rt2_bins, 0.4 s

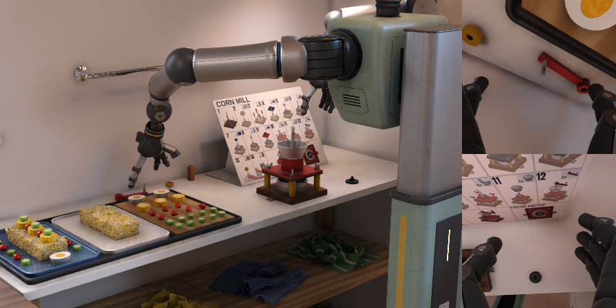R 577 -297 215, 25 0 -97, 0 -100 0, 91, tips 0 -55 145, 23 54 147, 0 54 147, -23 54 147. L 711 333 70, 37 1 -93, -37 92 -14, 123, tips 0 71 145, 23 -97 134, 0 -69 147, -23 -100 131. Base. Camera -1203 1620 748, 73 -63 -26, -65 -76 0

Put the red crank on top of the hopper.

0 128 128 128 128 128 128 69 128 128 128 128 128 128 128 128 128 128 128 128 129 135 136 131 131 97 8 128 128 128 128 128 128 128 128 128 128 128 128 128 128 128
